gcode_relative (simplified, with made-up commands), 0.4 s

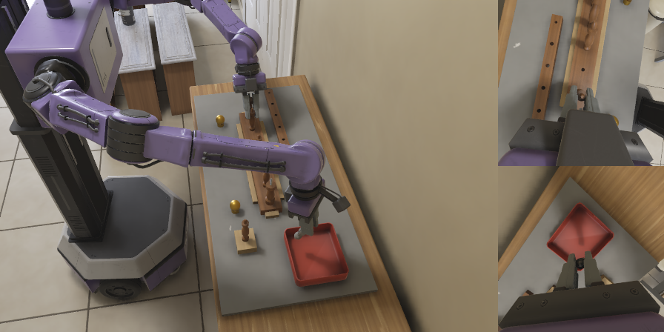R 646 -466 142, 15 -9 -99, -52 -85 0, 17. L 530 -23 97, 7 -47 -88, -99 -13 -1, 17. Base. Camera 487 -1022 988, 2 66 -75, 100 -3 0

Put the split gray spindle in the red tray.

T1 G91 G1 X-3.7 Y3.3 Z-29.8 A-0.5 B0.1 C0.5 S0.0
T2 G91 G1 X0.0 Y0.0 Z0.0 A0.0 B0.0 C0.0 S0.0
